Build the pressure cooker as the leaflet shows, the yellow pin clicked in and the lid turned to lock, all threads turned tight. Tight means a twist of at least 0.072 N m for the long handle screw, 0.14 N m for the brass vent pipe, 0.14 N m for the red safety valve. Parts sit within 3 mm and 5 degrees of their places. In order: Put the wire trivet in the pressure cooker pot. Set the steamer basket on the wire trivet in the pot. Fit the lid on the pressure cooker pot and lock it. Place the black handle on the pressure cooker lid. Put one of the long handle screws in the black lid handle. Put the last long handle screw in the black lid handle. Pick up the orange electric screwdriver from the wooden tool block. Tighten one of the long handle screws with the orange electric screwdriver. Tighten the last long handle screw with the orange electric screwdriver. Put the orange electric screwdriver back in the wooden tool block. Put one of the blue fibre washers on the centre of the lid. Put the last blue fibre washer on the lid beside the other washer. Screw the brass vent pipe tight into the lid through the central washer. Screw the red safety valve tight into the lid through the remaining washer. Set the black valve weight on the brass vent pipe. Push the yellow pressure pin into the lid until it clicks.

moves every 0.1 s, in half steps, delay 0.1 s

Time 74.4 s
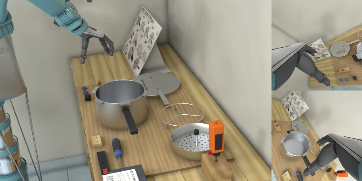C527 R450649620500600500582500558096t515488623i521606624m504606625e393555565 L425623716500600500418500442096t515512623i521394624m504394625e355590753

hold
B503497495
B512488482
B523477465
B531468451
B536462443
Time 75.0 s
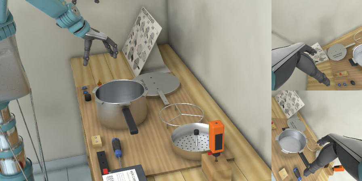C527 R456649609500600500586500551096t515488623i521606624m504606625e395555560 L438622707500600500414500449096t515512623i521394624m504394625e367590750

B537461441
B534464445
B528471455
B519480469
B508491486
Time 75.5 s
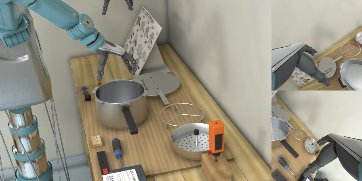C527 R471650577500600500594500533096t515488623i521606624m504606625e400555541 L473623675500600500406500467096t515512623i521394624m504394625e413590733

hold
hold
hold
hold
hold
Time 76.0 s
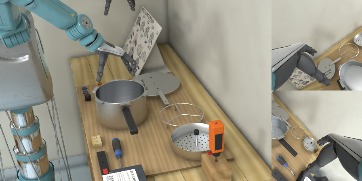C527 R470649575500600500595500532096t515488623i521606624m504606625e400555538 L473623674500600500405500468096t515512623i521394624m504394625e417590730

hold
hold
hold
hold
hold
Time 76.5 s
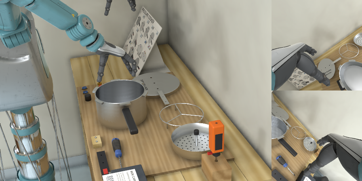C527 R471649575500600500595500532096t515488623i521606624m504606625e400555538 L474623674500600500405500468096t515512623i521394624m504394625e417590730

hold
Ri501500500
Ri502500500m501500500
Rm502500500
Rm502500500
Ri501500500
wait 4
R504500499
R509500495500502497500
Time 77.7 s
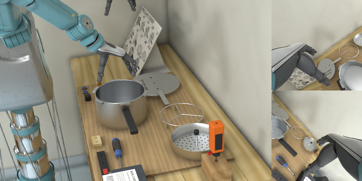C527 R471649575500600500595500532096t515488623i524605624m506606625e400555538 L474623674500600500405500468096t515512623i521394624m504394625e417590730

R516500492502502496500
R522500490503502495500e502526477
R531500488502504493500e505536468
R539500484501506492500e507544464
R545502482502508490500e508550462
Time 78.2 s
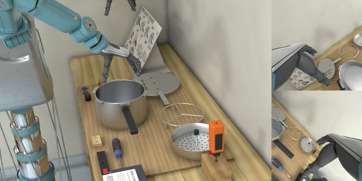C527 R476649573504600502595496530096t515488623i524605624m506606625e401560533 L474623674500600500405500468096t515512623i521394624m504394625e417590730

R549504481504508489500e510556461
R555506479504510489500e514568460
R561510476504512489500e520578461
R564514477507514489500e523586465
R566516480507516489500e529590472
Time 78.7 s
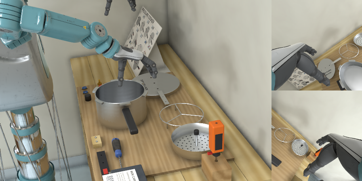C527 R490651568513599504597486522096t515488623i524605624m506606625e405576524 L474623674500600500405500468096t515512623i521394624m504394625e417590730

R569522483505518491500e535596479
R571528489507518492500e540602488
R570534494505518493500e546604499
R571538504506520495500
R568540514506520498500
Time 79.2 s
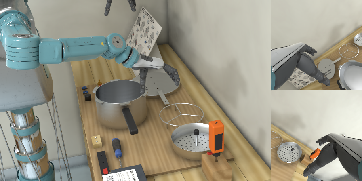C527 R508657564521597508598479505096t515488623i524605624m506606625e414602519 L474623674500600500405500468096t515512623i521394624m504394625e417590730

R567544525506520501500
R564544538507520502500e563592549
R559544550505518503500
R552542564504516505500
R546542576503516507500
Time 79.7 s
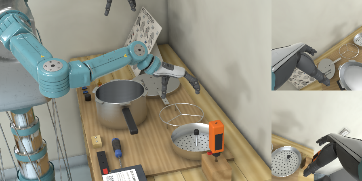C527 R526669572521597510597481486096t515488623i524605624m506606625e430628530 L474623674500600500405500468096t515512623i521394624m504394625e417590730

R541536585502514509500
R532530593500512510500e554548595
R523522598499510511500e549540599
R515516601498508510500e544530598
R509510603498506510500e538518598
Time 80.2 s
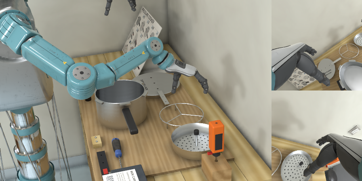C527 R535678595513599509596490474096t515488623i524605624m506606625e446642554 L474623674500600500405500468096t515512623i521394624m504394625e417590730

R502504601496506508500e531510596
R496498596495504509500e525504591
R492496589493502508500e520500585
R490492583495502507500e515494575
R488490574497502505500e511492568
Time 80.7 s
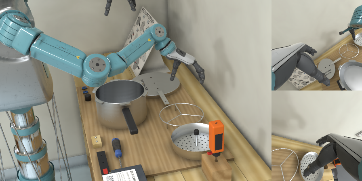C527 R535679621505600505595497470096t515488623i524605624m506606625e454644579 L474623674500600500405500468096t515512623i521394624m504394625e417590730

R485488564495502504500e507492559
R486488553495500504500e505492550
R488490543495500504500
R491494530
R494496521
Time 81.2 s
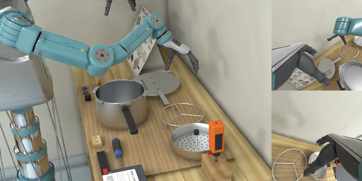C527 R531676637500600501595500469096t515488623i524605624m506606625e456642594 L474623674500600500405500468096t515512623i521394624m504394625e417590730

hold
R500498503
hold
hold
hold
R500518500498500501500t500505501i500492501m500494500 L502516519t500495501i500505501m500506500
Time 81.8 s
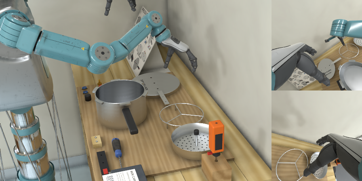C527 R531675639500600501595500469096t515488623i524605624m506606625e456641596 L474623674500600500405500468096t515512623i521394624m504394625e417590730

R499534498t500510501i500486501m500489500 L503536539t500489501i500511501m500511500
R498546501t500512501i500486501m500488500 L505554560t500489501i500512501m500512500
R498546501t500513500i500489500m500488500 L504562572500502500500t500487500i500512500m500512500
R500542500t500512500i500489500m500488500 L505568579t500488500i500511500m500512500
R500530500t500512500i500489500m500488500 L506572580t500495500i500503500m500502500
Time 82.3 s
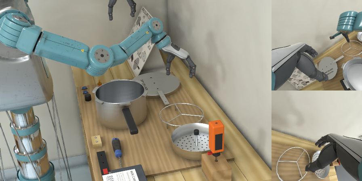C527 R530684639499600500595501469076t515501624i524590626m506594625e454644597 L475633685500600500405500468078t515500624i521408626m504406625e414597740

R500516500t500513500i500489500m500488500 L506572580t500482500i500511500m500506500
Rt500512500i500488500m500488500 L506572580500502500500t500498500i500502500m500503500e460538556
Rt500510500i500488500m500488500 L506572580t500488499i500508499m500506499e458534552
R500500500t500509500m500488500 L506572580t500505500i500498500m500501500e460536543
Rt500509500i500494500m500495500 L506572580e461538537
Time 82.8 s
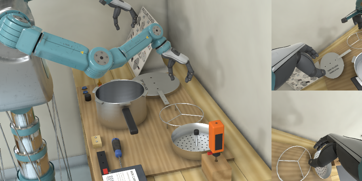C527 R530688639500600500595500469040t515518624i524572626m506575625e453646597 L476652706500600500405500470055t515486625i521418625m504415625e404608755

Rt500505500i500496500m500495500 L506570580500502500500e461534534
Rt500504500m500497500 L505568576e464530529
Ri500497499m500498499 L506560567
Rt501510497i499495498m500495498 L503546552
Rt500502500i500499500m500499500 L501532536
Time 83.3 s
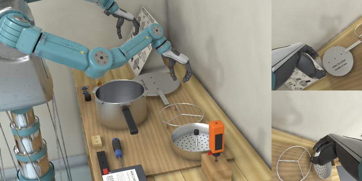C527 R531688639500600500595500469024t515526625i524565626m506566625e453646597 L478670727500600500404500471059t515490625i521416626m504415625e395616763

Rt500507498i500497499m500496499 L502516519
Rt501510498i500496499m500495499
Rt500497501i500502501m500501501
L500500500
Rt499492502
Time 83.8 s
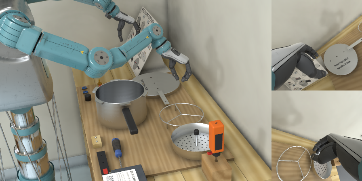C527 R531688639500600500595500469009t516536622i523560624m506561624e453646597 L478675732500600500404500470059t515490625i521416626m504415625e393619764

hold
hold
R500504500 L500504500e500510500
R500516500e495526509 L500516500e497542500
R500532500e491550515 L500532500e496574498
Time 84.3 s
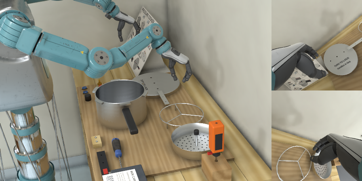C527 R530688639500600500595500469021t515529624i523565626m506565626e453646597 L478675732500600500404500470059t515490625i521416626m504415625e393619764

R498548501e491562515 L500546500e496590498
R500554500e492564512 L500554500e496592495
R501550502e494558512 L502550499e499582496
R500544500e498554510 L500544500e500570497
R500538500e498552507 L500538500e502564499
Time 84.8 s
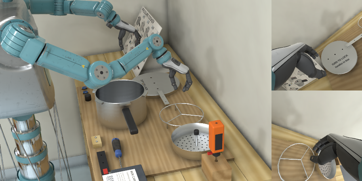C527 R530700639499600500595501469021t515529624i523565626m506565626e451661600 L478687732500600500404500470059t515490625i521416626m504415625e392641764

R500538500e499552506 L500538500e502562499
R500538500e499554508 L500538500e503564497
R500538500e498556510 L500538500e502568496
R500536500e499556511 L499538498e502572493
R500528500e499554511 L500528500e505570493
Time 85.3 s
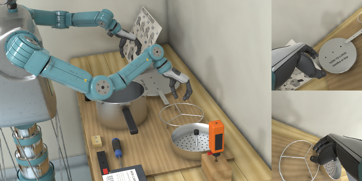C527 R530710639500600500595500469021t515529624i523565626m506565626e450676602 L478697732500600500404500470059t515490625i521416626m504415625e392658763

Re496538514 Le504554492
L500502500
hold
hold
hold
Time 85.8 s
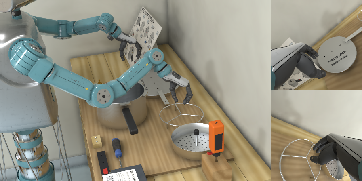C527 R530714639500600500595500469021t515529624i523565626m506565626e450683604 L478700732500600500404500470059t515490625i521416626m504415625e393669761

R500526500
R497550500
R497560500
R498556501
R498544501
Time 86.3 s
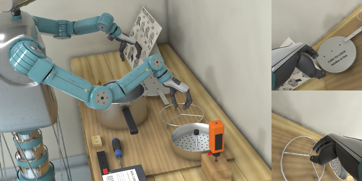C527 R530722639499600500595500469021t515529624i523565626m506565626e448686604 L478701732500600500404500470059t515490625i521416626m504415625e393669761

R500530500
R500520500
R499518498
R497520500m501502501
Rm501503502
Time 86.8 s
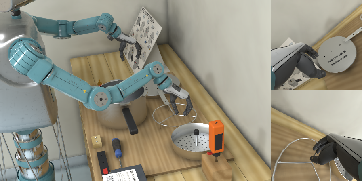C527 R531728639501600500595499469020t515529624i523565626m506563624e447687605 L478700732500600500404500470059t515490625i521416626m504415625e393669761

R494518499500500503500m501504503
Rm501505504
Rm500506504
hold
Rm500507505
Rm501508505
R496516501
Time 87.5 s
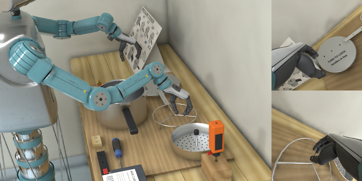C527 R531728639502600499595498469020t515529624i523565626m506563624e447687605 L478701732500600500404500470059t515490625i521416626m504415625e393669761

R496508501m501509505
R496498501
R496490501m501509504
R494484499
R482482500m500501500e497506484
